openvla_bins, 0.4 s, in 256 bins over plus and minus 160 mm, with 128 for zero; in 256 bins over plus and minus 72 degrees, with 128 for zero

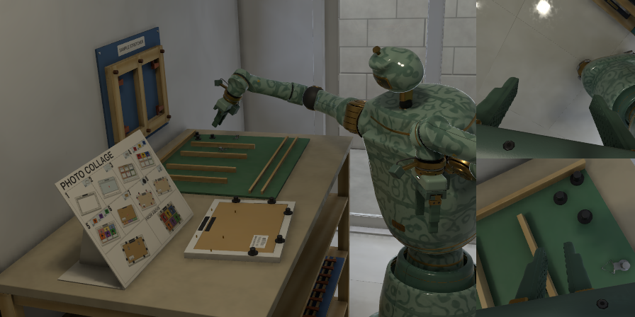R -81 -140 2398, -43 71 56, 50 -33 80, 21. L 443 142 1450, 5 94 34, -4 -34 94, 86. Base. Camera 791, -6 -94 -35

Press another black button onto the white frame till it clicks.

120 133 181 130 138 133 48 128 128 128 128 128 128 199 128 128 128
